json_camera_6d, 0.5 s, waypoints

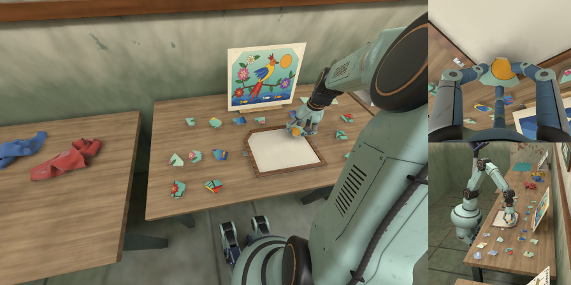R 380 -60 671, 6 51 86, -56 -69 45, 45, tips 0 -31 146, 28 15 145, -25 15 145. Base. Head -10 55. Camera 561, 0 -57 -82
{"arm": {"position": [0.380, -0.060, 0.671], "rotation": [-0.823, 0.513, -0.245, -0.565, -0.690, 0.452], "gripper": 0.045, "thumb": [0.000, -0.031, 0.146], "index": [0.028, 0.015, 0.145], "middle": [-0.025, 0.015, 0.145]}, "base": [0.000, 0.000, 0.000], "head": [-0.176, 0.958]}

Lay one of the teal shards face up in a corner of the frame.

{"arm": {"position": [0.380, -0.051, 0.689], "rotation": [-0.832, 0.500, -0.241, -0.552, -0.699, 0.455], "gripper": 0.030, "thumb": [0.000, -0.012, 0.138], "index": [0.005, 0.000, 0.134], "middle": [-0.005, 0.003, 0.136]}, "base": [0.000, 0.000, 0.000], "head": [-0.174, 0.959]}
